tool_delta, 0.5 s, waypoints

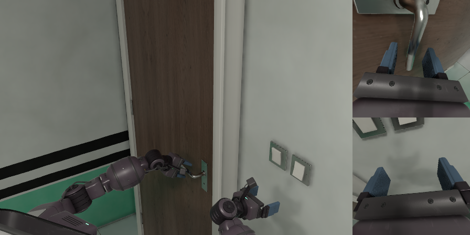R 267 899 1133, 85 14 51, 52 1 -85, 94. L 4 1059 1560, 71 56 42, -49 83 -29, 50. Camera 2084, -1 46 89, 100 3 0

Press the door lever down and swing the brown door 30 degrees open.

R500500500 L500500518500499500500
